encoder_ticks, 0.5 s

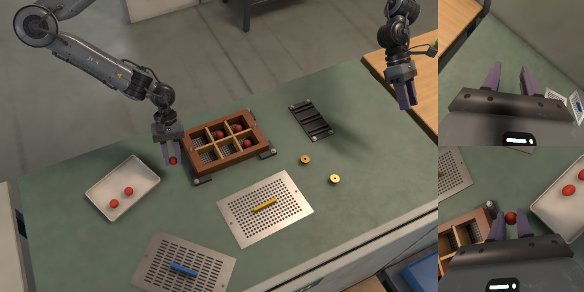R joints 44 75 -101 123 3 -55 -78, 377 -347 76, 57 -13 -81, -23 -97 0, 25. L joints 20 66 -39 113 -24 -39 -67, 564 349 208, 77 -3 -64, 25 -90 35, 42. Torso joints 576. Base. Camera 994 -465 1087, -50 22 -84, 41 91 0
2551,2902,899,3447,2077,1417,1157,25,2276,2804,1605,3328,1777,1601,1282,42,576,0,0,2048

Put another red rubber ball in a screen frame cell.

2632,2673,1057,3417,1367,1461,1650,16,2276,2805,1605,3328,1776,1602,1282,42,576,0,0,2048
